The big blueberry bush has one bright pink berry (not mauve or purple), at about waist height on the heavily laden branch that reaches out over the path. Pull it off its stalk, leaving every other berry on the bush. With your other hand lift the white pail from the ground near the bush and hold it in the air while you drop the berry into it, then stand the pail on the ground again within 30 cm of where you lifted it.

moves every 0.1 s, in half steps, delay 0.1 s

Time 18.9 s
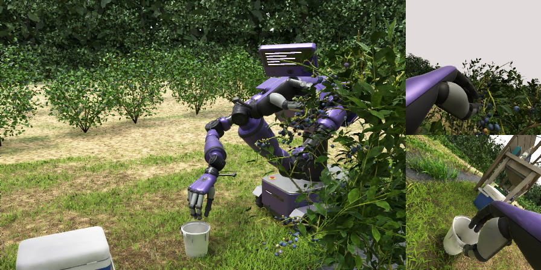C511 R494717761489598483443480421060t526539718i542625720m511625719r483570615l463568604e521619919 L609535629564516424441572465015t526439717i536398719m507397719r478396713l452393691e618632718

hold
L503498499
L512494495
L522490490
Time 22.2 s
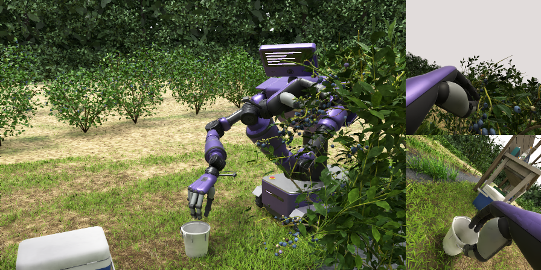C511 R493717761488598483443479421060t526539718i542625720m511625719r483570615l463568604e521619919 L618534620563516424440572466001t526432717i537404720m507407718r478410713l452407691e623633713

hold
L504498501
hold
hold
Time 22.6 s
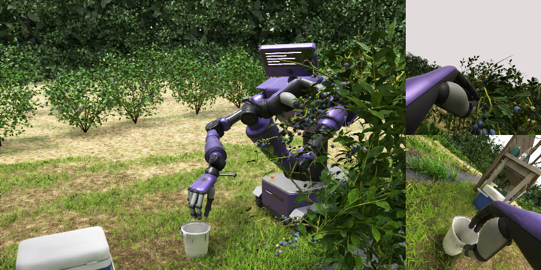C511 R493717761488598483443479421060t526539718i542625720m511625719r483570615l463568604e521619919 L618534620563516424440572466001t526432717i537404720m507407718r478410713l452407691e623633713

Li499506498
Lt501497499i500503499
Lt500501500i500499500
Lt500502500i500498500m500498500r500498500l500498500
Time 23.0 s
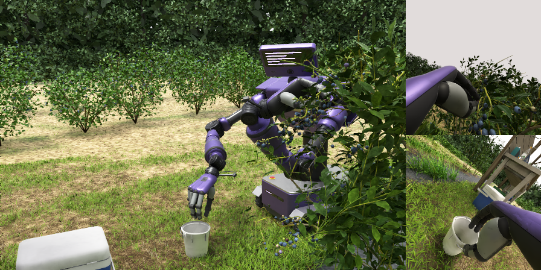C511 R493717761488598483443479421060t526539718i542625720m511625719r483570615l463568604e521619919 L619534620563516424440572466001t525433717i537404720m507407718r478410713l452407691e623633713

Lt500503500i500497500m500496500r500496500l500496500
Lt500504500i500496500m500495500r500495500l500495500
hold
Li500497500m500496500r500497500l500497500
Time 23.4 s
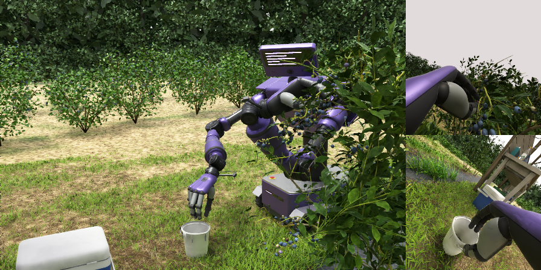C511 R493717761488598483443479421060t526539718i542625720m511625719r483570615l463568604e521619919 L619534620563516424440572466010t525437717i537400720m507402718r478406713l452402691e623633713

Lt501500501m500497501r500491500l500491500
Lm500497501r500492500l500492500
L503496503t501500500
L505496506
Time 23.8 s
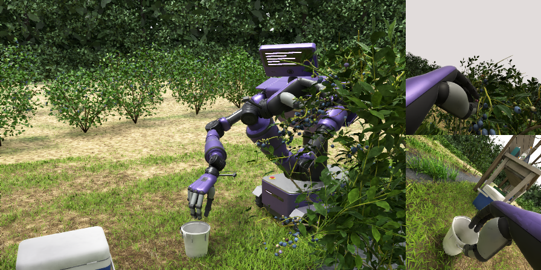C511 R493717761488598483443479421060t526539718i542625720m511625719r483570615l463568604e521619919 L619534620563516424440572466013t526438718i537398720m507399719r478397713l452394691e623633713

hold
hold
hold
hold
Lt500496500i499505500m500504500r500505500l500505500
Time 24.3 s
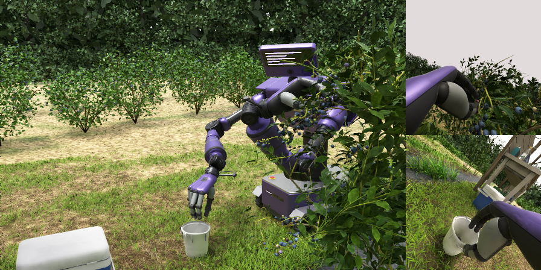C511 R493717761488598483443479421060t526539718i542625720m511625719r483570615l463568604e521619919 L619534621563516424440572466014t526438717i537398720m507398719r478397713l452393691e623634713

L503498499i499506500m500505500l500506500
Lt500496500i500506499m500505500r500506500l500506500
Lt500501500i500502499m500505500r500506500l500506500
Lm500505500r500506500l500505500
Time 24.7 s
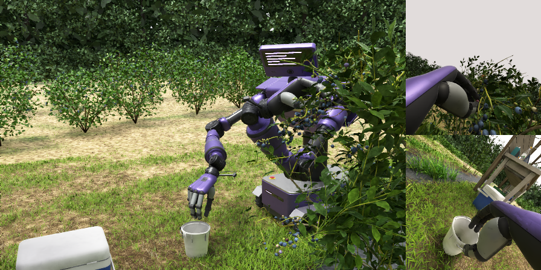C511 R493717761488598483443479421060t526539718i542625720m511625719r483570615l463568604e521619919 L619534621563516424440572466006t526435718i537402720m507403719r478402713l452399691e623633713

Lt501498500m500499500l500504500
Lt501494499i500503500m500499500
Lt501491498i500504499m500499499
Lt501492497i500505498m500501499
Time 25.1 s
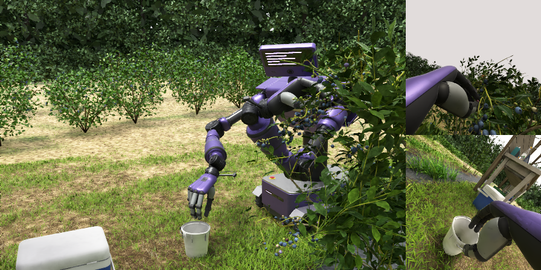C511 R493717761488598483443479421060t526539718i542625720m511625719r483570615l463568604e521619919 L619534621563516424440572466004t526435718i537403720m507405719r478408713l452405692e623633713

Lt501492498i500506498m500502499r500502500l500501500
hold
Li499507498
hold
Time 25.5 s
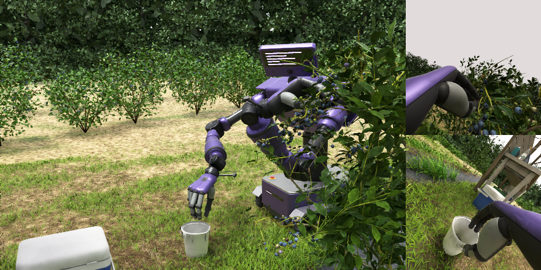C511 R493717761488598483443479421060t526539718i542625720m511625719r483570615l463568604e521619919 L619534621563516424440572466002t525433717i537403720m507407718r478410713l452406692e623634713

hold
hold
Lt502489497i499509498m500501500
Lt503487496i499509497m500502499
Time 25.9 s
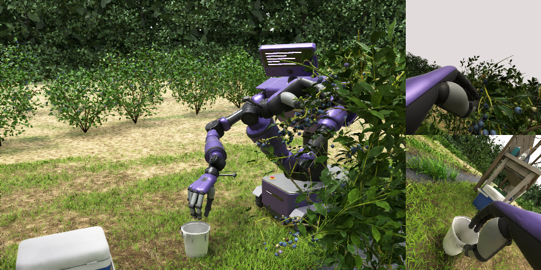C511 R493717761488598483443479421060t526539718i542625720m511625719r483570615l463568604e521619919 L619534621563516424440572466002t525433717i537403720m507407718r478410713l452406692e623634713

Lt503487496i499510497l500501500
Lt503487496m500502500r500501500
hold
Li500511496
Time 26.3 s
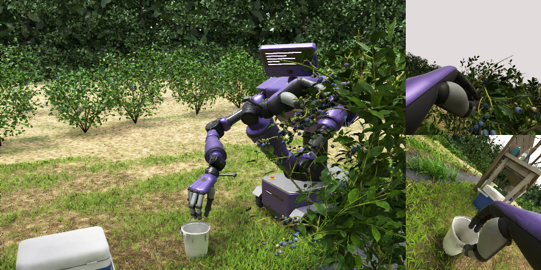C511 R493717761488598483443479421060t526539718i542625720m511625719r483570615l463568604e521619919 L619534621563516424440572466000t525432717i536403720m507409718r478410713l452407692e623634713

L501498503
L501498504
L498498508
L495496509
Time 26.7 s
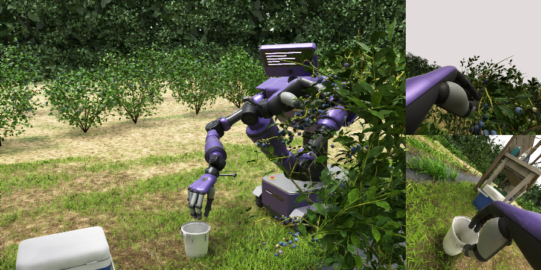C511 R493717761488598483443479421060t526539718i542625720m511625719r483570615l463568604e521619919 L619534621563516424440572466000t525432717i538403720m507410718r478411713l452407692e623634713

L492496512
L492496512
L491494514
L491494514
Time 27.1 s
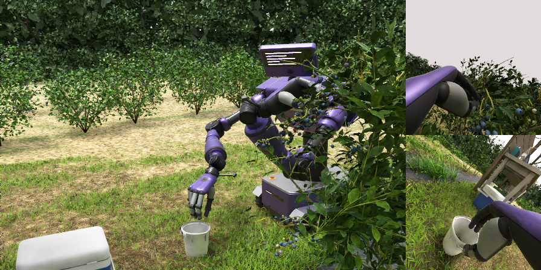C511 R493717761488598483443479421060t526539718i542625720m511625719r483570615l463568604e521619919 L617534623563516424440572466000t524431717i538403720m507410718r478411713l452407692e622633714

L489494515
L488496517
L486496519t505488497
L486494519
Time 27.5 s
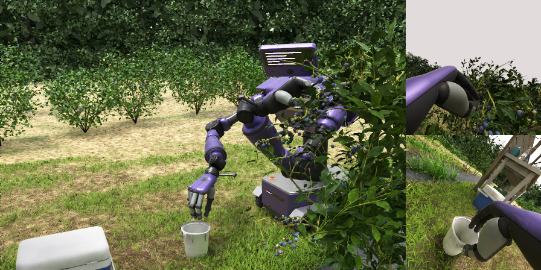C511 R493717761488598483443479421060t526539718i542625720m511625719r483570615l463568604e521619919 L614533626563517424440572466000t524431717i538403720m507410718r478411713l452407692e620633715

L485492521
L485492522
L485494521
L492496512
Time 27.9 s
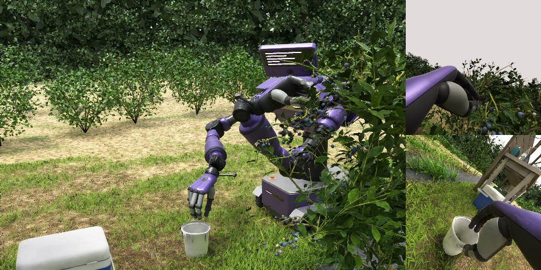C511 R493717761488598483443479421060t526539718i542625720m511625719r483570615l463568604e521619919 L610532631563516424440572466000t525431717i538403720m507410718r478411713l452407692e617632717

hold
hold
hold
R505500497500508500500 L491496514t506490497
R513502493500516500500 L478492529501504498500t506491497i498510496m500499500
